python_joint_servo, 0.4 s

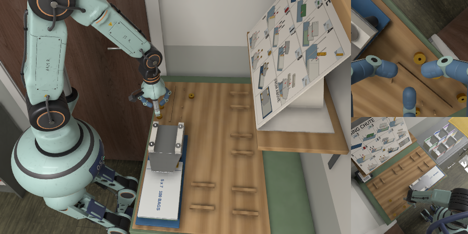R joints -30 9 133 -9 32 -68, 278 169 98, 0 -1 -100, -26 96 -1, 33, tips 0 -24 132, 21 12 132, -22 12 132. Torso joints 271. Base. Camera 482 -573 932, -12 64 -76, 99 11 -6
arm.servo_j([-0.532, 0.150, 2.324, -0.153, 0.550, -1.180])
arm.gripper.move(0.033)
arm.move_thumb(0.000, -0.024, 0.132)
arm.move_index(0.021, 0.012, 0.132)
arm.move_middle(-0.022, 0.012, 0.132)
torso.move(0.271)
base.move(0.000, 0.000, 0.000)

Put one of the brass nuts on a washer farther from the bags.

arm.servo_j([-0.581, 0.348, 2.314, -0.230, 0.366, -1.302])
